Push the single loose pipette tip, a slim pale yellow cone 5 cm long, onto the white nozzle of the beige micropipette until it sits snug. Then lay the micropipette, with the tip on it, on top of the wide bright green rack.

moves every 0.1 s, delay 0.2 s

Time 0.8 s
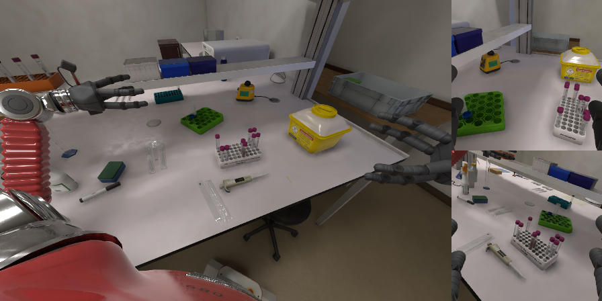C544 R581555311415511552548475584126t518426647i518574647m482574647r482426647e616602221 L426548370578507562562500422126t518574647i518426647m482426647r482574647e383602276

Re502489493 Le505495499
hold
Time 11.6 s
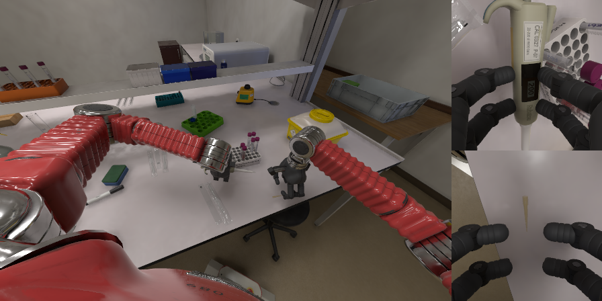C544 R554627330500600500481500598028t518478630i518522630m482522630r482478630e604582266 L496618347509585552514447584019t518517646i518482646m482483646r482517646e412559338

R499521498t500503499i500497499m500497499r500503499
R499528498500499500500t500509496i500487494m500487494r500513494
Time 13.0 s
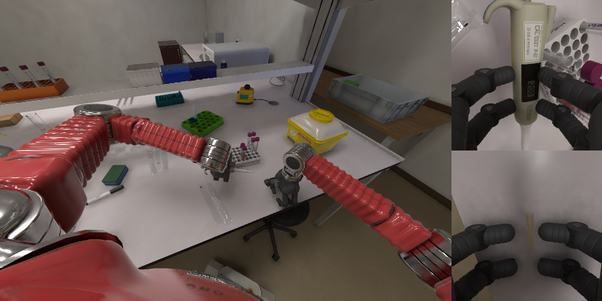C544 R554643330500600500478500598019t518483630i518518631m482517630r482483631e602587263 L496618347509585552514447584019t518517646i518482646m482483646r482517646e412559338

hold
hold
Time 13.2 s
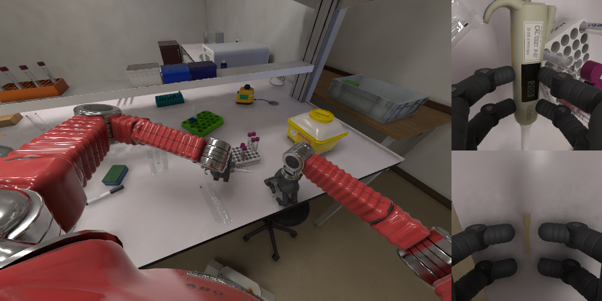C544 R554643331500600500475500597019t518483630i518518631m482517630r482483631e602587264 L496618347509585552514447584019t518517646i518482646m482483646r482517646e412559338

Rt500502500i500498500m500499500r500502500
Rt500505500i500495500m500496500r500505500
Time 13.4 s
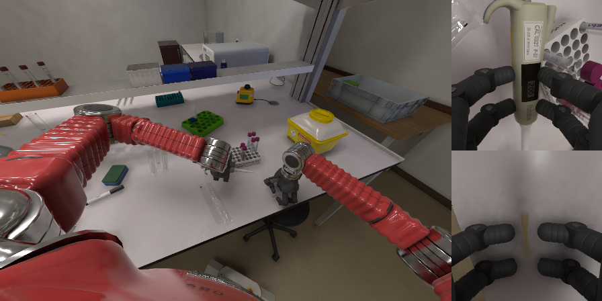C544 R554643331500600500474500597018t518483630i518517631m482517630r482483631e602587264 L496618347509585552514447584019t518517646i518482646m482483646r482517646e412559338

Ri500495500r500505500
Rt500504500i500495500m500496500r500505500
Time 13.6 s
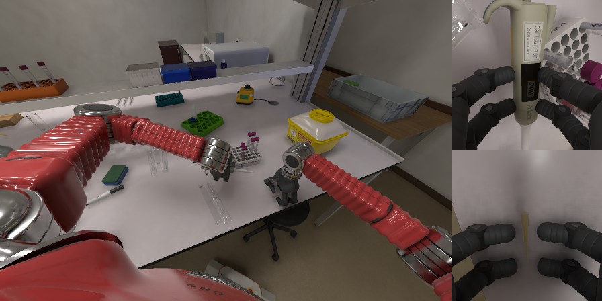C544 R554643331500600500474500597016t518484630i518516631m482517630r482484631e602587264 L496618347509585552514447584019t518517646i518482646m482483646r482517646e412559338

Rt500503500i500495500m500496500r500505500
Rt500503500i500495500m500496500r500505500
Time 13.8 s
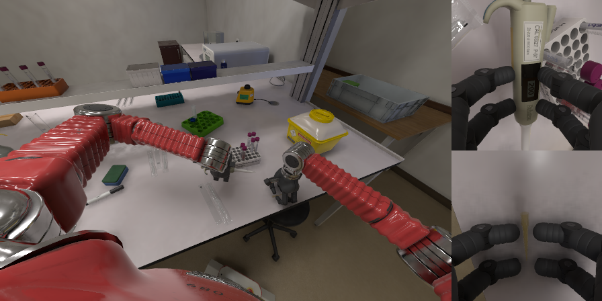C544 R554643331500600500475500597008t518488630i518512631m482514630r482488631e602587264 L496618347509585552514447584019t518517646i518482646m482483646r482517646e412559338

Rt500503500i500495500m500496500r500505500
Rt500503500i500495500m500496500r500505500
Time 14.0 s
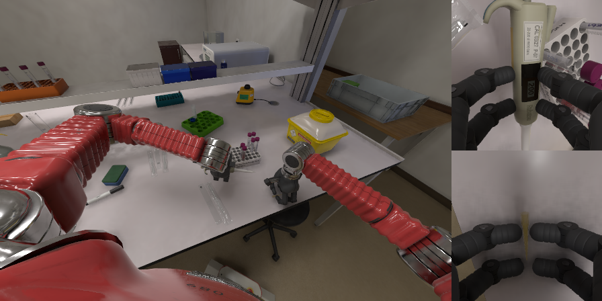C544 R554643331500600500475500597005t518489630i518510631m482512630r482490631e602587264 L496618347509585552514447584019t518517646i518482646m482483646r482517646e412559338

Rt500504500m500496500
Rt500499500i500500499m500496500
